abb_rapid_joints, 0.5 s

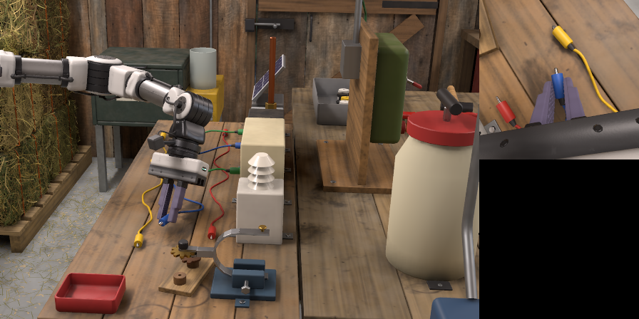R joints -32 82 89 85 -108 -76 65, 758 -214 33, -20 -46 -86, -91 42 -1, 14. Torso joints 684. Camera 917 -1412 605, -1 94 -35, 100 2 1
MoveAbsJ [-31.8,81.6,89.4,85.3,-108.5,-75.5,64.8], vmax, fine, tool0;
g_MoveTo 14.2;
Set_torso [683.9];

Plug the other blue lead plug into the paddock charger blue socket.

MoveAbsJ [-42.7,87.1,90.5,100.9,-99.6,-62.3,25.6], vmax, fine, tool0;
g_MoveTo 0.0;
